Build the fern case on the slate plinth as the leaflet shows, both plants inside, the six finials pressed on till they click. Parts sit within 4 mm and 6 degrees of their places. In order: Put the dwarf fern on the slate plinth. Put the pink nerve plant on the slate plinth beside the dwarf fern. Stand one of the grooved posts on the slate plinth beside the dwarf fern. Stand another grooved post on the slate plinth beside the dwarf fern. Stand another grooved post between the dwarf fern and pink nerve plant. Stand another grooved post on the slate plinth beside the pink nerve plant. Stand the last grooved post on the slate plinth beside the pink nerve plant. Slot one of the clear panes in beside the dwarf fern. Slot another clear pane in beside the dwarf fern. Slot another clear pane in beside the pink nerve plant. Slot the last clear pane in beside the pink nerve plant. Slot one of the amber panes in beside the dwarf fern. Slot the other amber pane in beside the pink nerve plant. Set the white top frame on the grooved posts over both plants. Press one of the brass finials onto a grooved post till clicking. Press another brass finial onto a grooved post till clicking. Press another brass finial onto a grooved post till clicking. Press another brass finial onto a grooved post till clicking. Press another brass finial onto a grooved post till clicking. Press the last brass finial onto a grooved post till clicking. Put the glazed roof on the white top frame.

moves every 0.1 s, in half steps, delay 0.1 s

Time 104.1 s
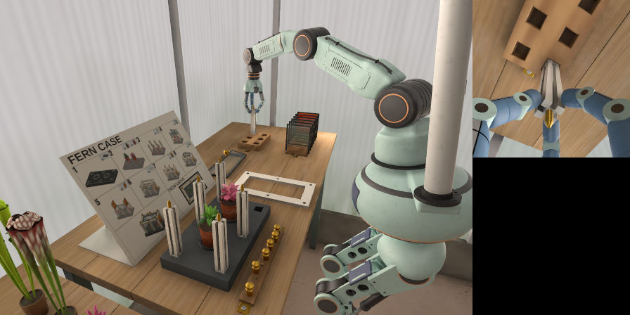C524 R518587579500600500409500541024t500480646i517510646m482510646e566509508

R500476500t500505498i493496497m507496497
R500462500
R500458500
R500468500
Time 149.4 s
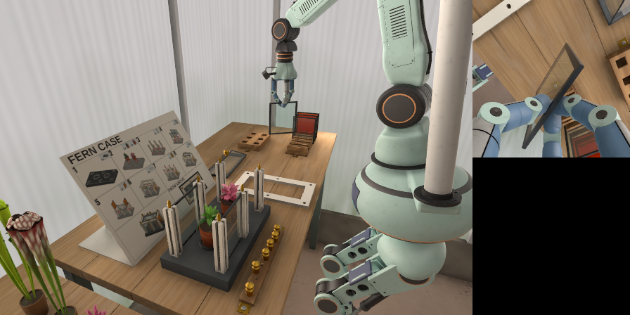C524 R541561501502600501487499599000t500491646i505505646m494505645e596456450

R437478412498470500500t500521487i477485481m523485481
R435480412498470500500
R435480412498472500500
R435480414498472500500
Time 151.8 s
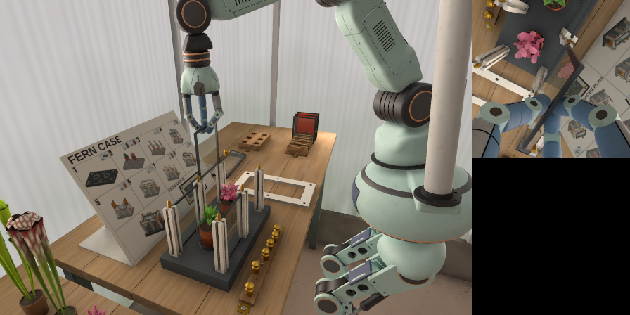C524 R479553411504600502409503540000t500491646i505505646m494505645e559473432

hold
R500500504
R501500506
hold
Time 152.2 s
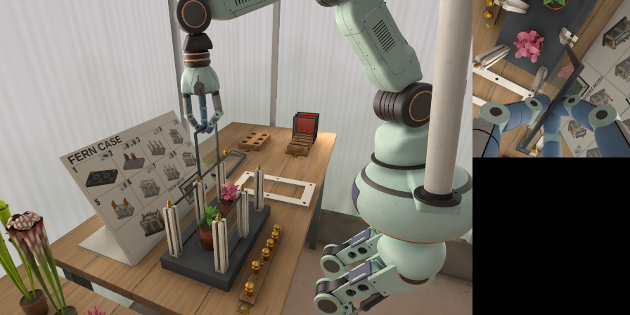C524 R479553412504600502409503540000t500491646i505505646m494505645e559473432

hold
R500504500
hold
R498504498
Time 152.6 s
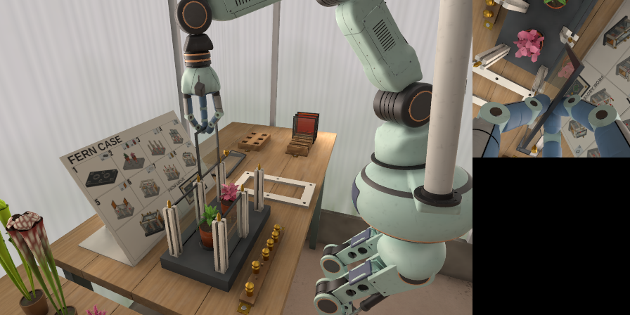C524 R479554412504600502409503540000t500491646i505505646m494505645e559472432

R496504498
R496504498
R498504500
R502506500
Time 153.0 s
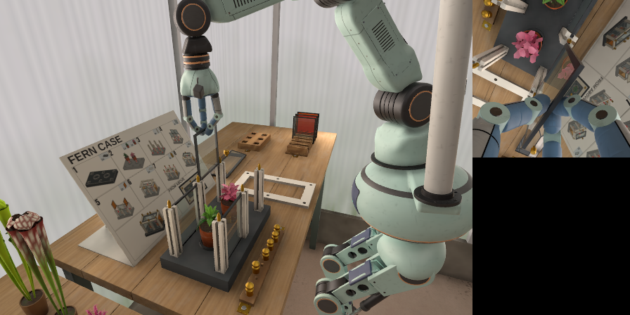C524 R479555412504600502409503540000t500491646i505505646m494505645e558473432

R502506502
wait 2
R500500500
hold
R500502500
R502514502498500500500
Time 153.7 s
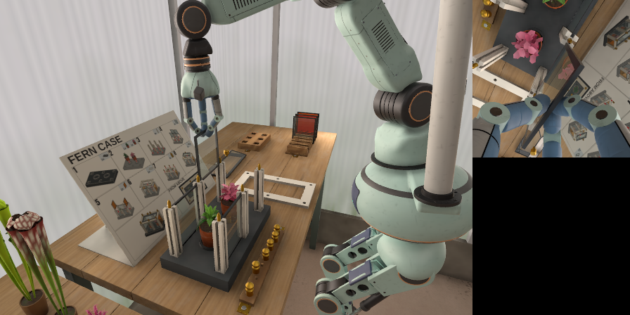C524 R479556412504600502409503540000t500491646i505505646m494505645e558473432

R504530504496498502500
R504546504
R502556502498500502500
R500568502
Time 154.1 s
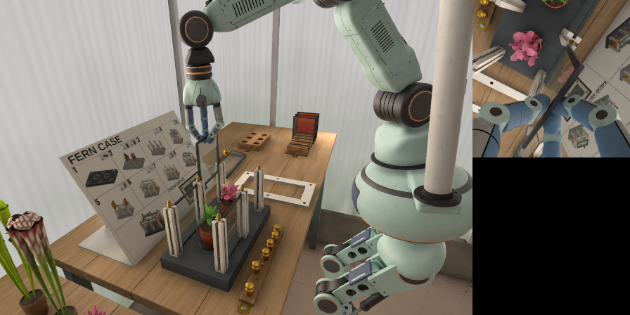C524 R479562413504600500408503540000t500491646i505505646m494505645e558473432

R500578500
R500578500
R500572500
R502552500
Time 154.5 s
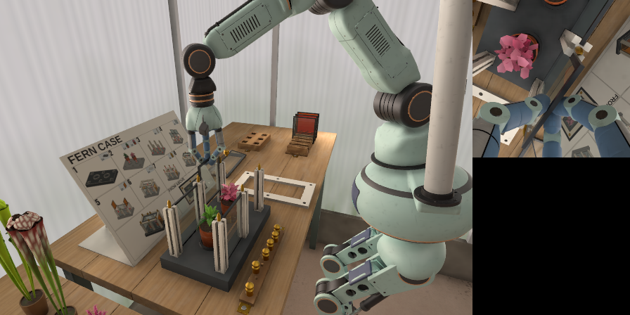C524 R479578413504600500408503540000t500491646i505505646m494505645e553477432

R502534500t500516491i483487487m518489487
R500516500t500506497i494495496m507496496
Rt500499500i501501500m499500500
Rt500497500i503502500m497501500
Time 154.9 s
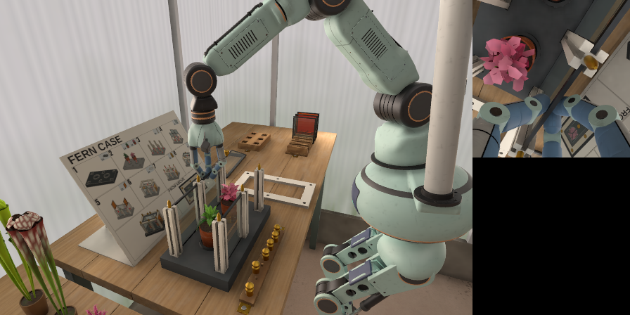C524 R479587413503600500408503540001t500490646i505505646m494505646e550480431

Rt500495500i504502500m496502500
Rt500491499i509504500m493503500
Rm492503501
Rt500496500
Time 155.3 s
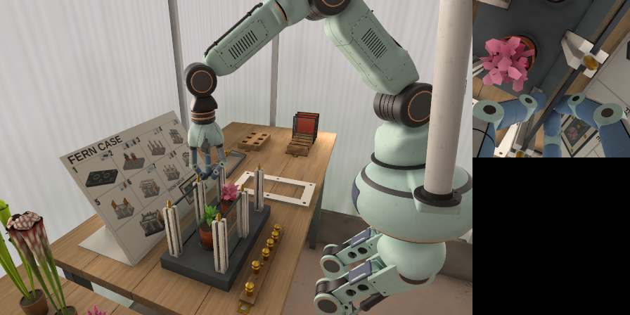C524 R479587413503600500408503540011t500484647i510507646m490507646e550480431

Rt500500501i504501501
hold
Rt500501500
hold
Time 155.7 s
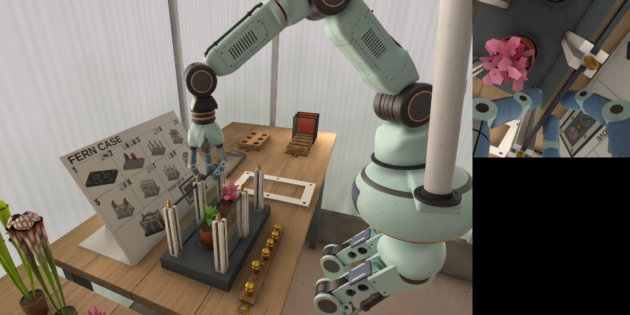C524 R480587413503600500408503540022t500481647i516510646m484509647e550480431

hold
R500480500
R502458504
R514438521500506500500
